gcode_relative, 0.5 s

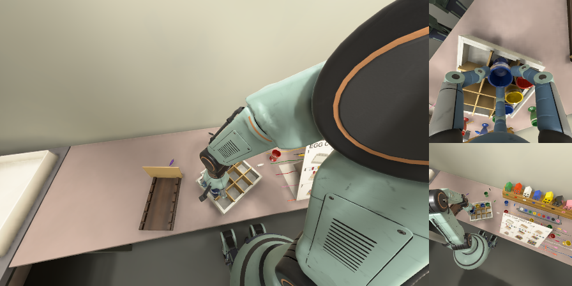R 254 151 88, -1 0 -100, 94 34 -1, 39, tips 0 -28 146, 24 14 146, -23 13 146. Base. Camera 47 197 685, 59 -11 -80, -18 -98 0

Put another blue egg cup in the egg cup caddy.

G91 G1 X0.4 Y0.2 Z-16.5 A0.0 B0.0 C0.0 S24.5
